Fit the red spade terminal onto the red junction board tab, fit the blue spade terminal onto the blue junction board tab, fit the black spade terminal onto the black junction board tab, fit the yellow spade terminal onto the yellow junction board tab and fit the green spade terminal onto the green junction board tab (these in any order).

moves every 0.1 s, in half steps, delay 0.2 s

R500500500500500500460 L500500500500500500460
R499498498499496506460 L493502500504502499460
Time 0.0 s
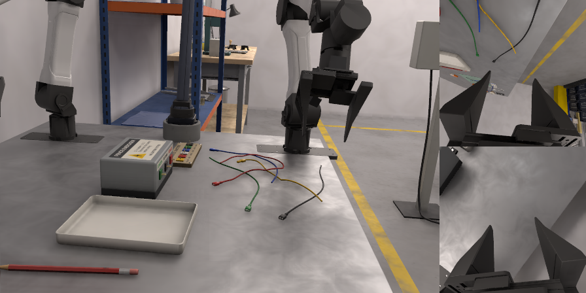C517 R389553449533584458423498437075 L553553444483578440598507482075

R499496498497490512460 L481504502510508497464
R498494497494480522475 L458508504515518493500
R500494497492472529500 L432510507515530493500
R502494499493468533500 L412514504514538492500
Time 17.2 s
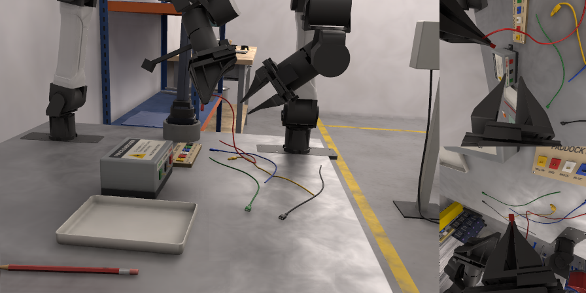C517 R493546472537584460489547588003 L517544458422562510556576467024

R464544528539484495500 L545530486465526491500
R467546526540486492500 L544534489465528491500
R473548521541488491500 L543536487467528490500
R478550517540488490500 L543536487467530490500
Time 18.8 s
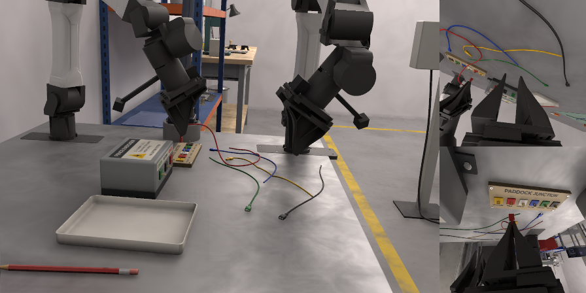C517 R484564479549586511475502597003 L539563450443581509509517402024

L506514498478542494500
L506514498478542494500
L504514499482538496500
L503512500485532497500
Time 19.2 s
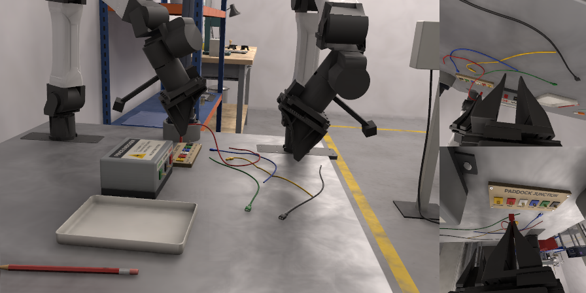C517 R484564479549586511475502597003 L541566450448585511485504401024

L503512500489524496500
L503514500493516498500
L501510502496510498500
hold
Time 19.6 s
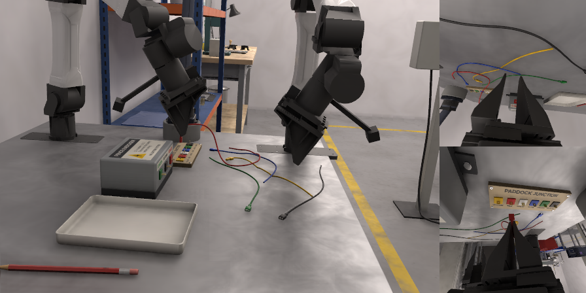C517 R484564479549586511475502597003 L541568450452587513470498405024

hold
hold
R501518502506502501500
R501528502510504503500
R501532502510504503500
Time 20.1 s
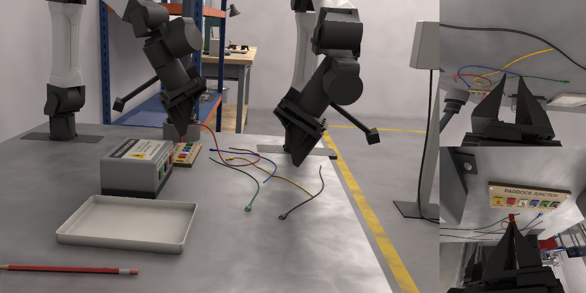C517 R484564479549586511475501597003 L541569450452587514469498405024

R501528502508502501500
R501520502
R500514500
R500512500
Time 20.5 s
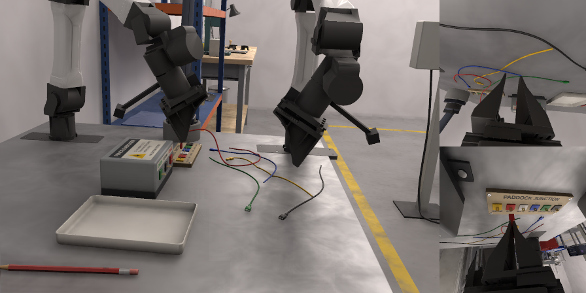C517 R484569479548586515477496597003 L541569450452587514469498405024

R500510500
R500510500
R497510500
R490516503502502503500
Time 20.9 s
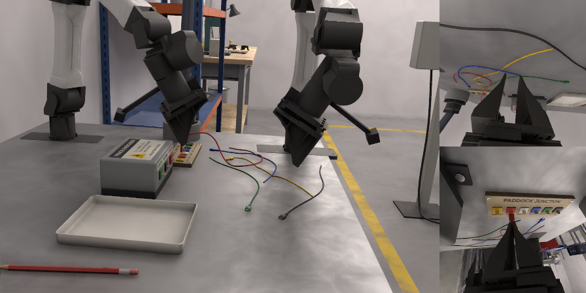C517 R484570479548586515477496597003 L541569450452587514469498405024

R482520506505502509500
R481522505
R481520505503502510500
hold
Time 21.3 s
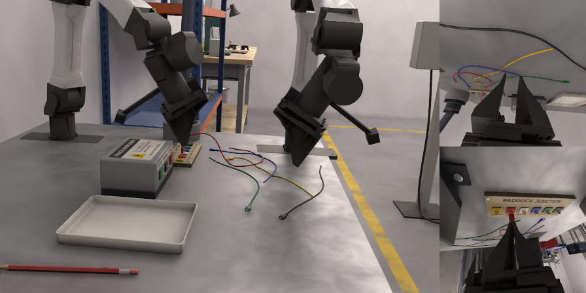C517 R485570479549586515477496597003 L541569450452587514469498405024

hold
R464542512507502520500
R447562523510500530500
R420586534516502541500
R390610547521502554500
R362630563527502568500
R339644573531502580500
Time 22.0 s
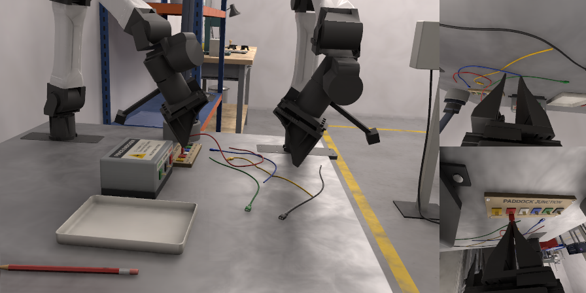C517 R484571479548586515477496597003 L541569450452587514469498405024

R336644573532502581500
R340628570
hold
R342626571
